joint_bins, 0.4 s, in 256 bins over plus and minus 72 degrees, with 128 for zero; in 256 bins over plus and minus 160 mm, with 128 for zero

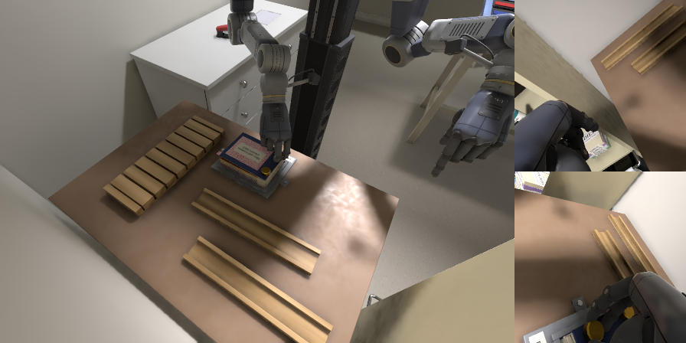R joints -38 9 -19 87 -7 -57 15, 349 144 68, 4 3 -100, 72 69 4, 13, tips 11 33 123, 26 61 125, 5 61 125, -10 43 56, -22 42 51. L joints -31 -29 97 114 58 -88 -42, 230 470 190, 0 0 -100, -99 -11 0, 63, tips 15 7 124, 15 -99 126, 6 -44 74, -10 -40 66, -21 -39 59. Torso joints 752. Base. Camera 742 383 571, -48 -38 -79, -63 77 1

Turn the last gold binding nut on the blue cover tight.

128 128 128 128 128 128 128 40 115 100 140 132 145 135 128 142 134 128 128 128 128 128 128 128 128 128 128 128 128 128 167 128 128 128 128 128 128 128 128 128 128 128 128 128 128 128 128 128 128 128
